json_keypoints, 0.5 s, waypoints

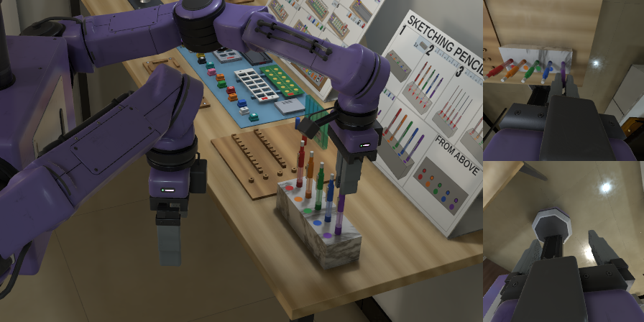R 341 -202 246, 0 0 -100, 0 -100 0, 94. L 607 43 162, -1 0 -100, 29 -96 0, 10. Base. Camera 442 -1065 953, -1 83 -56, 100 2 2
{"right": {"points": [340.7, -202.1, 365.9, 340.6, -145.0, 245.9, 340.8, -259.0, 245.8]}, "left": {"points": [608.3, 43.3, 282.4, 611.4, 28.7, 162.4, 602.6, 57.4, 162.5]}, "base": [0.0, 0.0, 0.000]}

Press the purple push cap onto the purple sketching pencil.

{"right": {"points": [340.6, -201.9, 365.7, 340.7, -144.8, 245.7, 340.9, -258.8, 245.6]}, "left": {"points": [607.1, 42.9, 283.5, 609.7, 33.4, 163.5, 603.9, 52.6, 163.5]}, "base": [-0.1, 0.0, -0.001]}
